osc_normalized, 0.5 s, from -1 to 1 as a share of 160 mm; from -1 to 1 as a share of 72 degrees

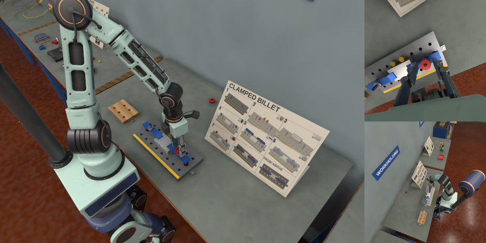R 297 -100 103, 0 -1 -100, -21 -98 1, 48. Base. Camera -43 -572 869, 43 54 -73, 73 -68 -7

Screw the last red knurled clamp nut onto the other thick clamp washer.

[0.087, 0.038, 0.181, -0.001, 0.000, 0.055, 0.31, 0.000, 0.000, 0.000]
